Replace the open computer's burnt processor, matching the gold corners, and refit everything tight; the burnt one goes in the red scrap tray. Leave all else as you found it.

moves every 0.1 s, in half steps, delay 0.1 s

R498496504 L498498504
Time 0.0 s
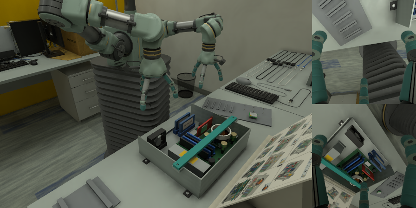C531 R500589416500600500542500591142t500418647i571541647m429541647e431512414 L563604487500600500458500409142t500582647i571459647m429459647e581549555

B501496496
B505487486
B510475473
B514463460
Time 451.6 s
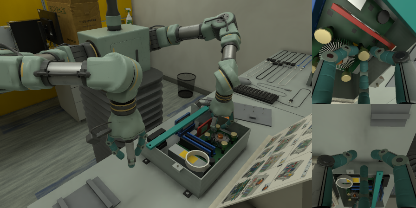C531 R485599350500600500474500596032t500476647i521512647m479512647e414538358 L566629423505599517466486593026t500522647i520490647m483490646e574539476

L500486504495394482500i499499500m498499500
L501486503494372480500
L499490502493366477500
L499494502493364477500e496500494
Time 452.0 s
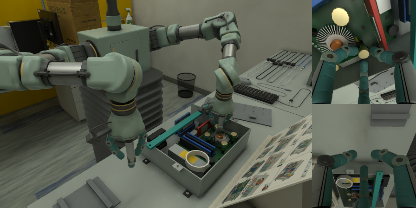C531 R485599350500600500474500596032t500476647i521512647m479512647e414538358 L566627423504599516417494556026t500521647i519489647m482489646e574539477

L500496504493364477500
L500498504493364477500
L500498504492364479500
L498498504492364479500
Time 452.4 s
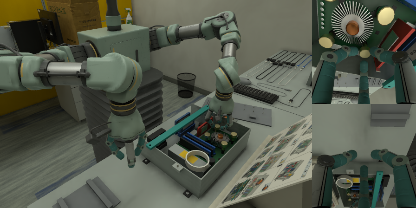C531 R484599350500600500474500596032t500476647i521512647m479512647e414538358 L566627423505599517403508479027t500521647i519489647m482489646e574538477

L499498502493364477500
L499498502493364477500
L501498503493364477500
L500498504493364477500
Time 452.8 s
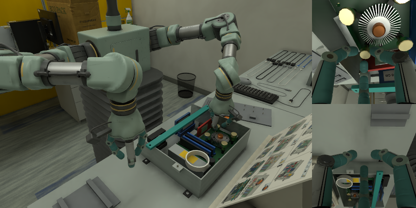C531 R485599350500600500473500596032t500476647i521512647m479512647e414538358 L566627423505599516450517415027t500521647i519489647m482489646e575539477

L500498504493364477500
L498498504493364477500
L501498503492362479500
L500498504492362479500
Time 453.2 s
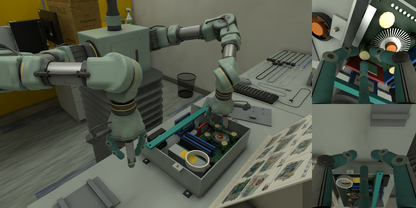C531 R485599350500600500474500596032t500476647i521512647m479512647e414538358 L566627423505599516519515403026t500521647i518490647m482489646e575540478

L501498503492364479500
L499498502495364478500
L499498502495364478500
L499498502493364477500
